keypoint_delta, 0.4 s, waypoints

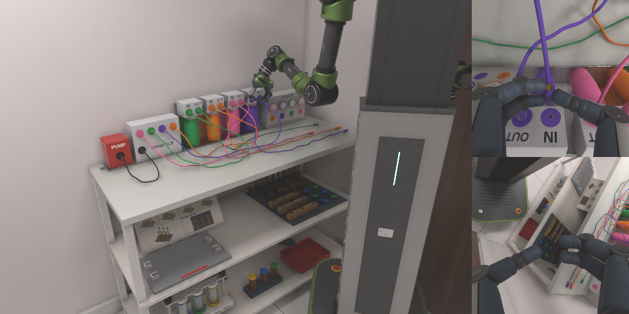R 674 441 1224, -64 77 7, -76 -64 12, 22, tips 0 -20 129, 12 19 131, -12 19 130. L 97 414 1596, -10 98 19, -89 0 -45, 5, tips 0 10 126, 12 -13 130, -12 -13 131. Base. Camera 591, -1 40 92, 100 4 0

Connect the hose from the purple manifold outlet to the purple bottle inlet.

R500500500496497501503503500t500500500i500500500m500501500 L487501519506500503496500498t500488492i500512494m500513493 B500500500
